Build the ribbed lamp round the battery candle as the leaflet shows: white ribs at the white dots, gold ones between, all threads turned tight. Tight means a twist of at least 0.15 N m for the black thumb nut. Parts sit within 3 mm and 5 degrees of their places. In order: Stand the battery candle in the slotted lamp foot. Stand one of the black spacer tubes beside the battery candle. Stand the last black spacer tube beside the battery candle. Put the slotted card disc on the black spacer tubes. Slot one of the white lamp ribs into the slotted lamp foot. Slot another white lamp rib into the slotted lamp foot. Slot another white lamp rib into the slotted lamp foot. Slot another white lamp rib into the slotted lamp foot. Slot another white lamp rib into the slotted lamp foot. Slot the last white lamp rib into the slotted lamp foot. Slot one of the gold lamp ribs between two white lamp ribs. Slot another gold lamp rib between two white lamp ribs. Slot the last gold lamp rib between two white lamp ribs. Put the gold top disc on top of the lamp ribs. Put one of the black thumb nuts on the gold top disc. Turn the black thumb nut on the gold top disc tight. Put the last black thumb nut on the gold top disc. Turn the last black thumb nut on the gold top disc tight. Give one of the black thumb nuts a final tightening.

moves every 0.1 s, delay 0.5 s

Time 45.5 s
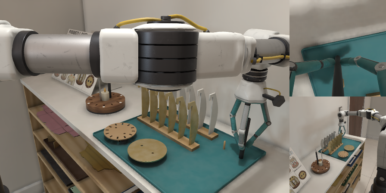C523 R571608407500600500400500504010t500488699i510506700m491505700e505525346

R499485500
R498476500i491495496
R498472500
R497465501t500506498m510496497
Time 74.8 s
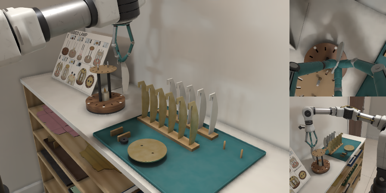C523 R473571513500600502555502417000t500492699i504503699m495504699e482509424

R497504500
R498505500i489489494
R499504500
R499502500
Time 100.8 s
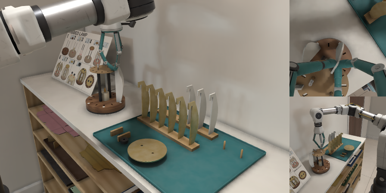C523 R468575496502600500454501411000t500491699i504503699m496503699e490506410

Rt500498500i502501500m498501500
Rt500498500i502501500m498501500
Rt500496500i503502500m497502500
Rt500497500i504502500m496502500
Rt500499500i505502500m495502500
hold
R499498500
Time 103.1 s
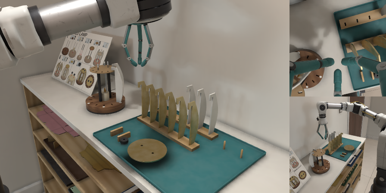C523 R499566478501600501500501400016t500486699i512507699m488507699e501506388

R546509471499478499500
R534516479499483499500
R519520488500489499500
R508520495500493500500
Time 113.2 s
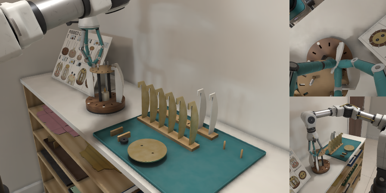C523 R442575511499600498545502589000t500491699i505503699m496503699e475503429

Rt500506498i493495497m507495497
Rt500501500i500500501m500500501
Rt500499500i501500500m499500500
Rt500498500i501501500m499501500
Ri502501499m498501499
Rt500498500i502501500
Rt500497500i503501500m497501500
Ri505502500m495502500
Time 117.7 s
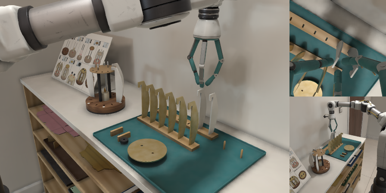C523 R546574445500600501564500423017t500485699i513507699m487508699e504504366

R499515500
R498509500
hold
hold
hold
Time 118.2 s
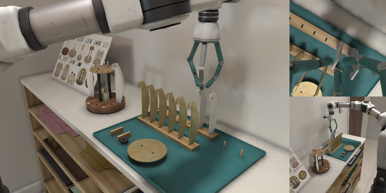C523 R547577446500600500564500423019t500484699i514508699m486508699e504505366

Rt500502500i498499500m502499500
Rt500504500i496498500m504498500
hold
Rt500504500i496498500m504498500
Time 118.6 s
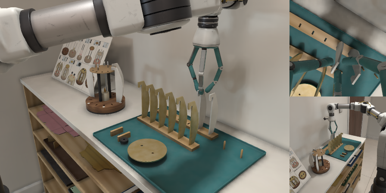C523 R546580445500600500564500423019t500484699i514508699m486508699e504507366

Rt500504500i497498500m504498500
Rt500504500i497498500
Rt500500501i496498500m504498500
Rt500499500i496497500m499500500
Ri496497500m499500500
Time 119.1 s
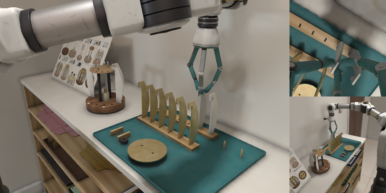C523 R546580445500600500564500423009t500489699i509506699m491505699e504507366

Rt500502500i499499500m500499500
Rt500507498i495497497m507495497
Rt500512496i489493495m513492495
R498498500t500514494i485490492m516491493
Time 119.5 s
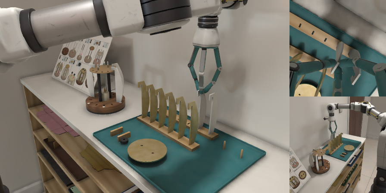C523 R546580445500600500564500423005t500489700i506504700m493505700e504507366

R498490500i486490493m514491494
R499481500t500512496
R499473500
R498468500
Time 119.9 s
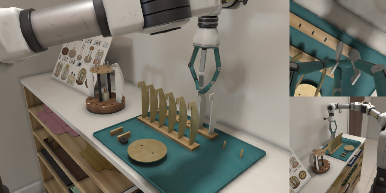C523 R547580445500600500564500423002t500491699i504504699m494504699e504507366

R497460501500503500500e495483505
R495451502500508500500e493477507
R489441504500515500500
R482435506500522500500
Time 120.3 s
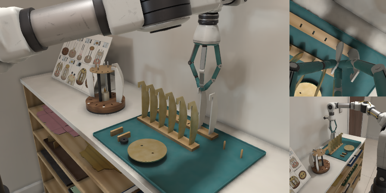C523 R547575445500600500564500423001t500491699i504504699m495504699e504505367

R472434510500527500500
R463438514499530500500
R452448519499532500500
R443458523499533500500
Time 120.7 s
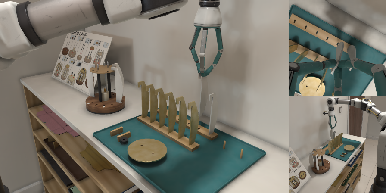C523 R546560446500600500558500418001t500491699i504503699m495504699e502497368

R436471525500535500500
R432481526500536500500e489481508
R431490526500537500500i487489493e489483509
R430496527500538500500e488483512
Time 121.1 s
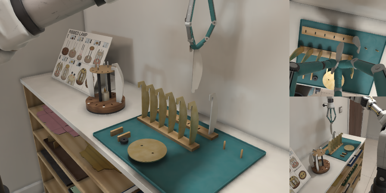C523 R535539450500600500527500404001t500491699i504503699m495504699e497487371

R429499528500538500500
R429501528500538500500
R429504527500538500500
R430508527501538500500
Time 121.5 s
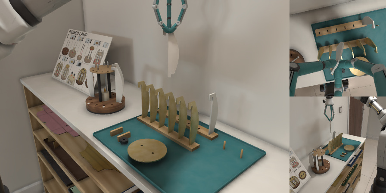C523 R513532459501600500486500401000t500491699i504503699m495504699e493479374

R432515527501537500500
R435523525501536500500e484490525
R440535523500535501500e486494525
R448545520501534500500
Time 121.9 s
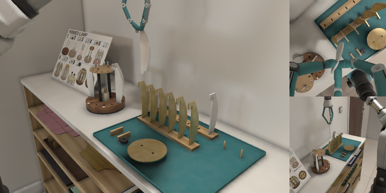C523 R489532468501600499444500417000t500491699i504503699m495503699e488474381

R458555516501532500500
R469561512501530500500
R481559507501525501500
R489552504501520501500
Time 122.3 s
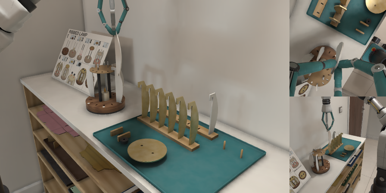C523 R467540477502600499415501448000t500491699i504503699m495503699e482469390

R494539502501514500500
R497527502500509500500
R498515502
hold
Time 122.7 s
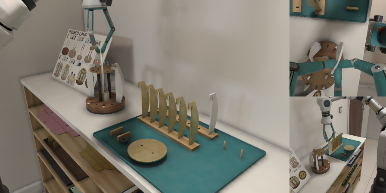C523 R456559482502600499402501481000t500491699i504503699m495503699e480472398

R499501501
hold
Ri488488494
hold
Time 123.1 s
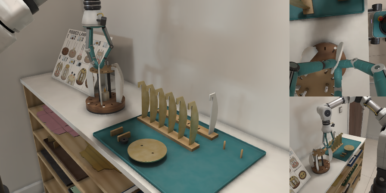C523 R454571482501600499400501494000t500491699i504503699m495503699e481475401

R499499504501500500500
R500499511
R501500516
R501500518
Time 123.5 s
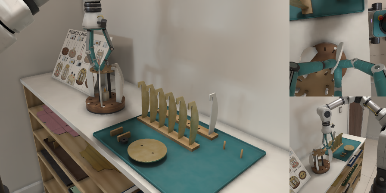C523 R455571482501600499400501495000t500491699i504503699m495503699e481476401

R500500514501500499500
R499500508
R499502502
R499504500
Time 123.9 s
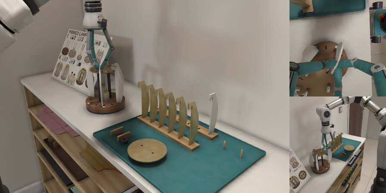C523 R455571485501600500400501495000t500491699i504503699m495503699e481476403

R499505500
R498504501
R498503501
hold
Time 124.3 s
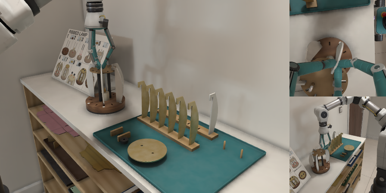C523 R455572489502600500400502495000t500491699i504503699m495503699e480477406

hold
R499498500t501512495i487489493m512491494
R498495500
R498494500
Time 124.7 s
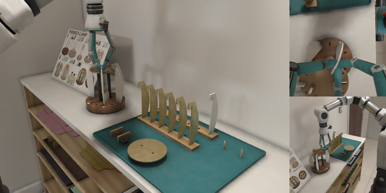C523 R455573489502600501400502495000t500491699i504503699m495503699e480478406

hold
hold
hold
R499499500
hold
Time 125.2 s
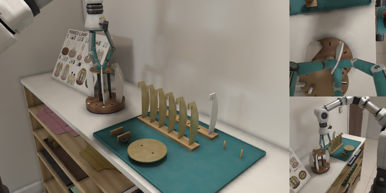C523 R455573489502600501400502495000t500491699i504503699m495503699e480478406

R498499499t501513496m511492495
R497499498e499498499
R496499498
R497500498
R497502499
R499505500
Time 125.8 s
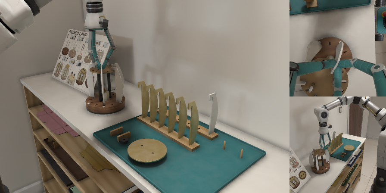C523 R455572489502600501400502495000t500491699i504503699m495503699e480477405

R499506500
hold
hold
R499500501
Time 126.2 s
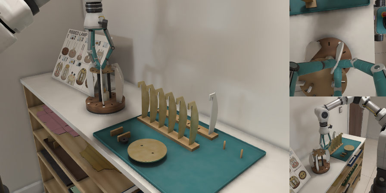C523 R455572488502600501400502495000t500491699i504503699m495503699e480476405

R500500502
hold
hold
hold
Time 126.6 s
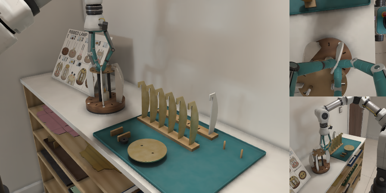C523 R455574488502600501400502495000t500491699i504503699m495503699e480477405

hold
hold
R498500501
R498501501
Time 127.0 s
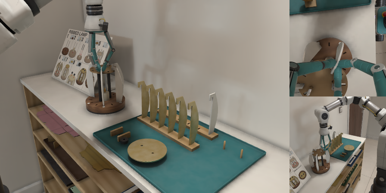C523 R455574488502600501400502495000t500491699i504503699m495503699e480478406

R498502501
R498502500
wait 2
R499499500t501513495m510492495
hold
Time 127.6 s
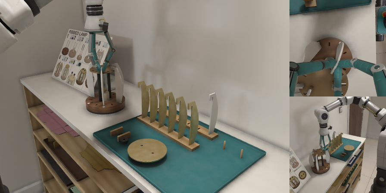C523 R455575489502600501400502495000t500491699i504503699m495503699e480478406

hold
R499500500
R498501500
hold
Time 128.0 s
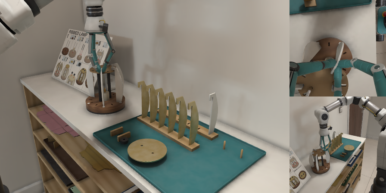C523 R455575488502600501400502495000t500491699i504503699m495503699e480478406

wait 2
R499499501t501510497i491491496m507494497
Rt500503499i497497499m503498499
Rt500499500i501500500m499500500
Rt500499500i501501500m499501500
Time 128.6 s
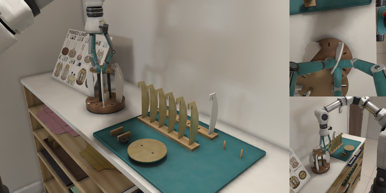C523 R455576488502600501400502495000t500491699i504503699m495503699e480478406

Rt500499500i502501500m498501500
Rt500498500m498501500
Rt500496500i506503500m495503500
Rt500496500i506503500m495502500
Rt500499500m496502500
hold
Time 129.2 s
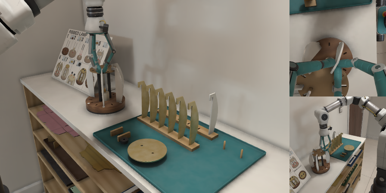C523 R455576489502600501400502495005t500488700i506504699m493504699e480478406

R498498500
R498490500i501500500
R499481499
R505479496500497500500
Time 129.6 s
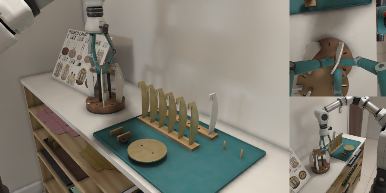C523 R455576489502600501400502495016t500485700i512507699m488507699e480478406

R513483492499493500500
R527489485499486500500
R540492479499479500500
R552494472500471500500
R560495466499464500500
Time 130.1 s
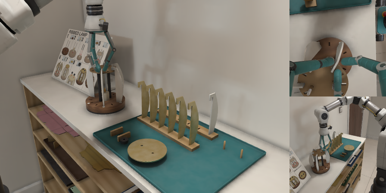C523 R456572488502600501400502494016t500485700i513507699m488507699e480476405

R565495464499459500500e526517455
R567495463499456500500e523518457
R568495463499453500500e521520458
R568496463499451499500e518520461
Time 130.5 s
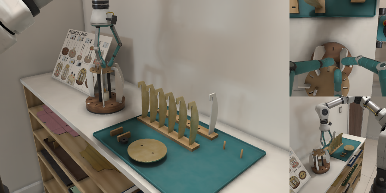C523 R466568483501600500403501477016t500485700i513507699m488507699e486479396

R568496463499450499500
R567496463499450499500
R567495463499451500500
R567496463499451500500
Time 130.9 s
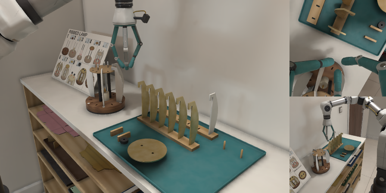C523 R488567471500600500425501434016t500485700i513507699m488507699e495485380

R567496463500452500500
R567497463500454499500e506514486
R565499464500458499500e505513491
R560503467500462499500e504512496
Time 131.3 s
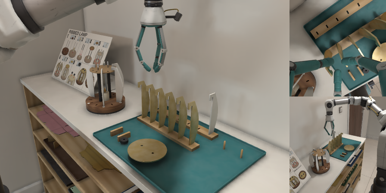C523 R512566459500600500474500404016t500485700i513507699m488507699e500492369

R548510473500469499500
R536516480500477499500
R520520488499485499500
R509520495499491499500
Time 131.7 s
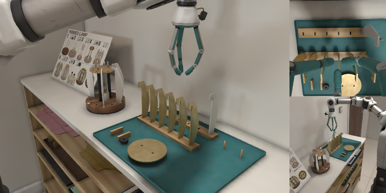C523 R536565446499600500528500404016t500485700i513507699m488507699e502497363

R501514499
R499506500
hold
R498499500
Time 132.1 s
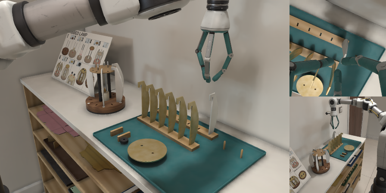C523 R552569437499600500559501419016t500485700i513507699m488507699e503501362

hold
hold
R498506500t500498500i501501500m498501500
R498512500501500500500
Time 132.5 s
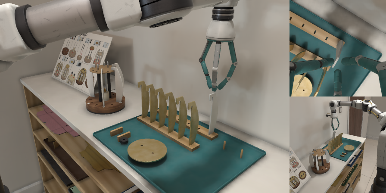C523 R554574436500600499564500423016t500485700i513507699m488507699e504503362

R498516500
R498515500
R498509501
R498504501
hold
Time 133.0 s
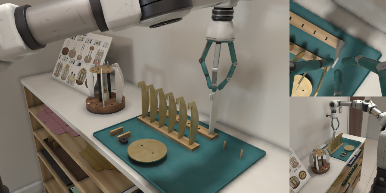C523 R554575436500600500564500423018t500484700i513508699m487508699e504504362

hold
hold
Rt500503500i498499500m502499500
Rt500505500i496498500m504498500
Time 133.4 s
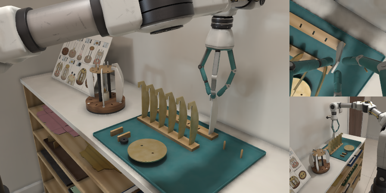C523 R554580436499600500564501423020t500484700i514508699m486508699e504506361

Rt500505500
Rt500505500i496497500m504498500
Rt500505500i496497500m504498500
Rt500505500i496497500m504498500
Rt500500499i499500500m504497500
